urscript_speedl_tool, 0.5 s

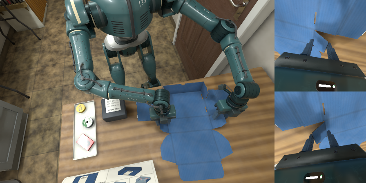R 86 693 167, 11 97 -20, 99 -10 8, 44. L 369 695 191, -7 98 -21, 99 9 6, 45. Base. Camera 1544, -6 90 44, 100 6 0

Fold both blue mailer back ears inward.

speedl(in_tool([-0.005, 0.084, -0.017, -0.29, -0.01, 0.03]), a=5) # right
rq_move(153) # right
speedl(in_tool([-0.006, -0.085, -0.020, 0.31, -0.01, -0.04]), a=5) # left
rq_move(153) # left
set_base([0.000, 0.000, 0.000])
